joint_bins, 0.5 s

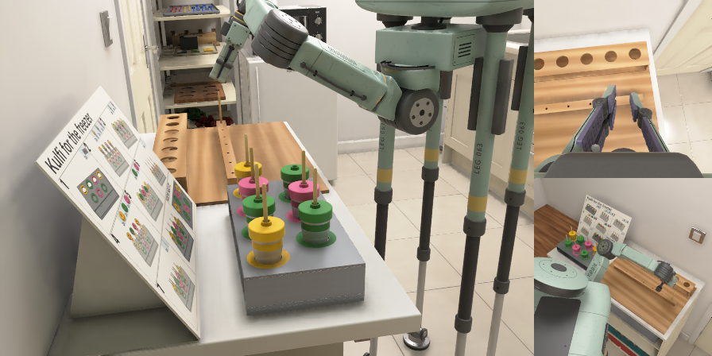R joints 18 118 69 102 87 100 96, 409 -493 1053, 39 -31 -87, -64 -77 -1, 22. Torso joints 577. Base. Camera 1230 656 1296, -60 -71 -37, -75 66 -4

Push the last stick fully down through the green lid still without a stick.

147 112 133 121 146 131 132 47 129 128 128 128
